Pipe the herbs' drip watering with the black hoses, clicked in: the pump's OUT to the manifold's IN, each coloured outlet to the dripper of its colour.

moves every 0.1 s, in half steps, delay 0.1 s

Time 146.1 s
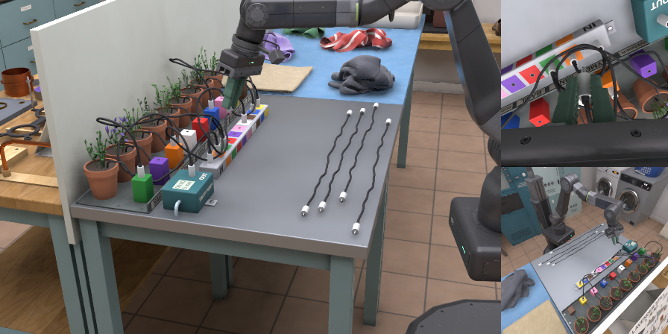C526 R480621582465594501447481417012e590552561

R452510566526484525500
R448526551526484525500
R442540538526484525500
R439552529525484524500
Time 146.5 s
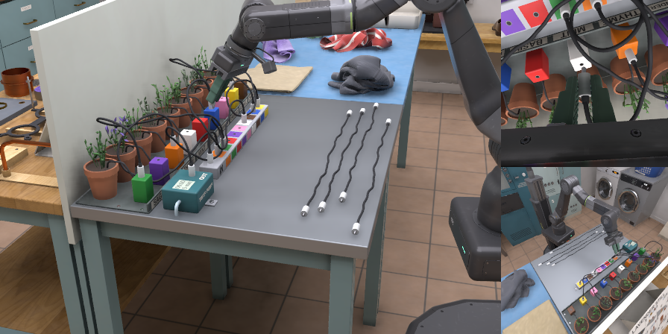C526 R467626596446583515462492408012e585555564

R439556521523486523500
R449550514518490517500
R466540508509494511500
R483524503
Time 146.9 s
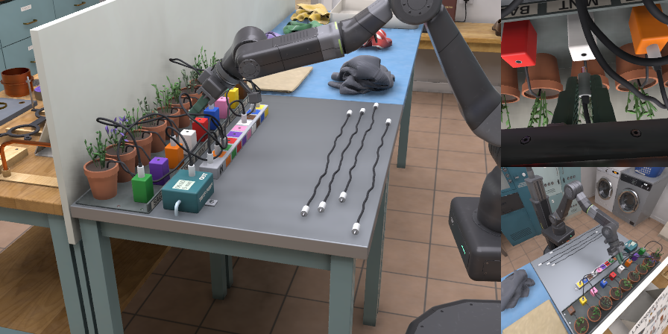C526 R456636599435573520470500405012e577561565

hold
hold
hold
hold
hold
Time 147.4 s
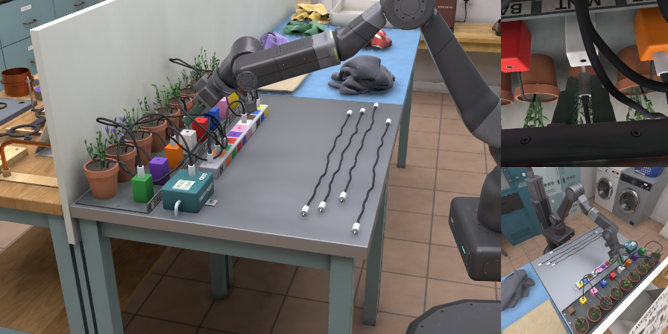C526 R455638600434572520471500404012e576562565

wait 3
R501502498
R501508498501500498500
R501512498
R503516499
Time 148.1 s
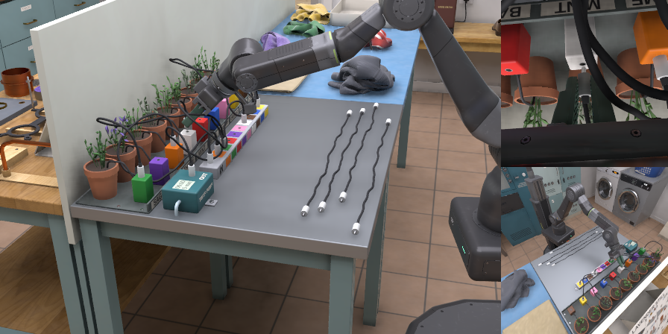C526 R455640599435573520471500404012e576562565

R503522499498500496500
R503532499497500493500
R503546499498502492500
R503556499497502491500
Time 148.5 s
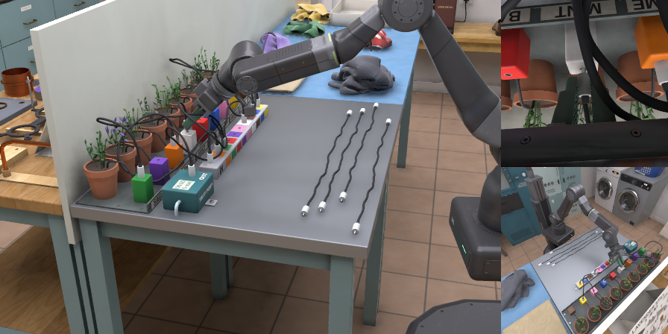C526 R455641600434572521470500405012e575563565

R503554499
R503554499
R504542498
R505536496497500491500
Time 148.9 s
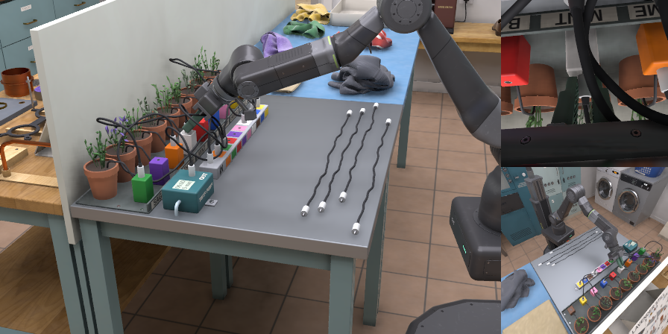C526 R455642600434572521470500405012e574564565

R504516498499500494500
R501496498500500500500
R501492498
R501490498
